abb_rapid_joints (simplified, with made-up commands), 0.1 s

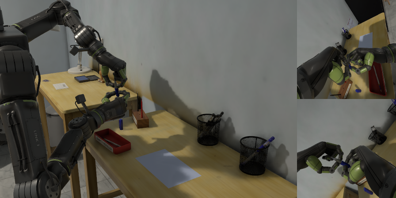R joints -4 32 -43 127 102 33 5, 404 -46 198, 52 82 23, 83 -55 8, 2, tips 19 33 107, 20 55 108, 6 45 63, -10 43 56, -22 42 51. L joints 111 25 -106 122 62 -47 58, 398 -51 216, 13 -6 -99, -58 81 -13, 0, tips 18 -34 106, 18 -56 109, 6 -44 66, -10 -41 59, -21 -40 53. Torso joints 363. Base. Camera -32 -1092 564, 45 83 -33, 88 -48 -2
T_ROB_R: MoveAbsJ [-3.5,31.6,-43.5,127.2,102.2,32.8,5.1], v10, fine, tool0;
T_ROB_R: g_MoveTo 2.0;
T_ROB_R: Set_thumb [18.7,33.2,107.1];
T_ROB_R: Set_index [19.7,55.0,108.5];
T_ROB_R: Set_middle [6.4,45.3,63.0];
T_ROB_R: Set_ring [-9.8,42.8,55.7];
T_ROB_R: Set_little [-21.8,41.9,50.7];
T_ROB_L: MoveAbsJ [111.1,25.4,-106.0,122.5,62.1,-46.8,58.4], v10, fine, tool0;
T_ROB_L: g_MoveTo 0.3;
T_ROB_L: Set_thumb [17.9,-34.5,106.0];
T_ROB_L: Set_index [18.5,-55.6,108.8];
T_ROB_L: Set_middle [6.3,-43.9,66.2];
T_ROB_L: Set_ring [-9.7,-40.5,58.5];
T_ROB_L: Set_little [-21.3,-39.7,53.4];
Set_torso [362.6];
Set_base [0.0,0.0,0.0];

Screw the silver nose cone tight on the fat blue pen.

T_ROB_R: MoveAbsJ [-1.1,36.7,-42.4,126.6,102.7,25.7,11.6], v300, fine, tool0;
T_ROB_R: g_MoveTo 0.0;
T_ROB_R: Set_thumb [20.0,41.0,103.3];
T_ROB_R: Set_index [20.6,46.1,102.9];
T_ROB_R: Set_middle [6.4,45.3,63.1];
T_ROB_R: Set_ring [-10.1,43.3,55.9];
T_ROB_R: Set_little [-21.4,42.0,50.7];
T_ROB_L: MoveAbsJ [112.5,26.8,-108.6,118.2,77.2,-36.0,33.2], v200, fine, tool0;
T_ROB_L: g_MoveTo 0.0;
T_ROB_L: Set_thumb [18.7,-40.3,103.1];
T_ROB_L: Set_index [19.9,-47.8,104.6];
T_ROB_L: Set_middle [6.3,-43.9,64.0];
T_ROB_L: Set_ring [-9.8,-40.9,57.9];
T_ROB_L: Set_little [-21.2,-40.5,52.1];
Set_base [-0.1,0.2,0.0];
